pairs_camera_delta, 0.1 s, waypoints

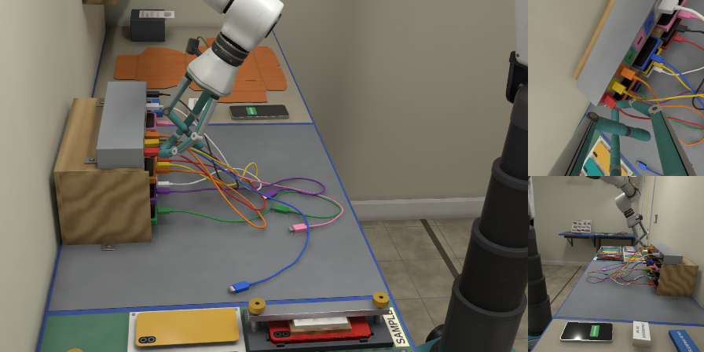R -180 -48 1186, -57 74 35, 81 44 38, 33, tips 0 53 154, 7 3 201, -7 2 200. Base. Camera 1596, 5 -86 -50

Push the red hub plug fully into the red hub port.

position x=-7 y=-4 z=-2 rotation rx=+0.1 ry=+0.4 rz=-0.4 grip=+7 thumb thumb_x=+0 thumb_y=+0 thumb_z=+0 index index_x=-19 index_y=-9 index_z=-9 middle middle_x=+19 middle_y=-6 middle_z=-8 | base forward=+1 left=+0 turn_left=+0.0
